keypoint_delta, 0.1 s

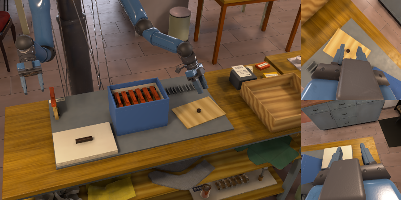R -478 870 1075, 28 54 -79, -94 0 -34, 58. L 286 1023 1290, 45 82 -34, -61 0 -79, 40. Base. Camera 1200, 1 65 76, 100 -2 0

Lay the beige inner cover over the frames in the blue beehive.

R500502500500501499500501500 L500503501 B500500500
